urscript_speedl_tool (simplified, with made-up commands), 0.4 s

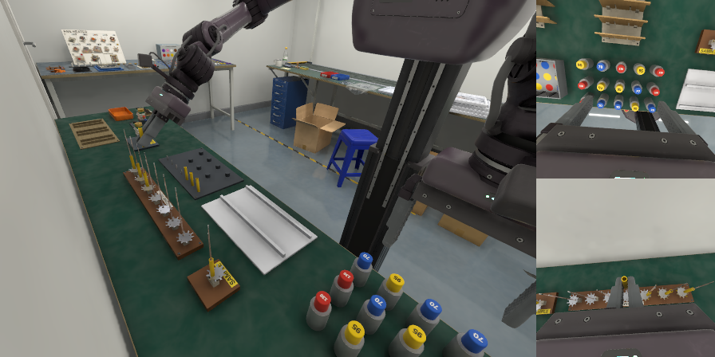R -269 244 511, -53 72 -45, -65 0 76, 7. L 207 214 167, 0 100 0, -65 0 76, 110. Base. Camera 430, 3 54 84, 100 -6 0

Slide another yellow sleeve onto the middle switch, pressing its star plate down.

right: speedl(in_tool([-0.027, 0.001, 0.035, 0.00, 0.00, 0.00]), a=5)
right: rq_move(238)
left: speedl(in_tool([-0.001, 0.000, 0.000, 0.00, 0.00, 0.00]), a=5)
left: rq_move(0)
set_base([0.000, 0.000, 0.000])
